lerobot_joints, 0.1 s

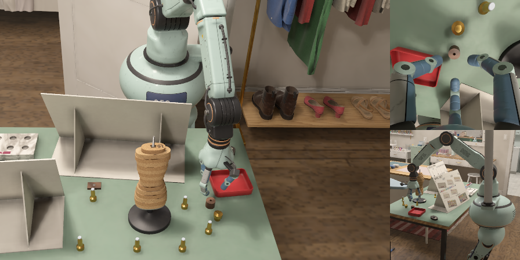R joints -10 45 88 -1 41 108, 550 96 83, 0 0 -100, -14 -99 0, 48, tips 0 -32 147, 28 16 147, -28 16 147. Torso joints 310. Base. Camera 1527 -155 991, -80 15 -58, 12 99 9
{"j1.pos": -9.6, "j2.pos": 45.2, "j3.pos": 88.2, "j4.pos": -1.0, "j5.pos": 41.4, "j6.pos": 108.2, "grip.pos": 34, "thumb_x.pos": 0.0, "thumb_y.pos": -31.9, "thumb_z.pos": 146.5, "index_x.pos": 27.9, "index_y.pos": 16.1, "index_z.pos": 146.7, "middle_x.pos": -27.9, "middle_y.pos": 16.1, "middle_z.pos": 146.7, "t1.pos": 310.1, "forward.pos": 0.0, "left.pos": 0.0, "turn_left.pos": 0.0}

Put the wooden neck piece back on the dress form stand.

{"j1.pos": -9.8, "j2.pos": 46.9, "j3.pos": 88.3, "j4.pos": -1.6, "j5.pos": 39.3, "j6.pos": 105.4, "grip.pos": 34, "thumb_x.pos": 0.0, "thumb_y.pos": -31.7, "thumb_z.pos": 146.2, "index_x.pos": 27.5, "index_y.pos": 16.1, "index_z.pos": 146.0, "middle_x.pos": -27.9, "middle_y.pos": 16.0, "middle_z.pos": 146.1, "t1.pos": 310.1, "forward.pos": 0.0, "left.pos": 0.0, "turn_left.pos": 0.0}
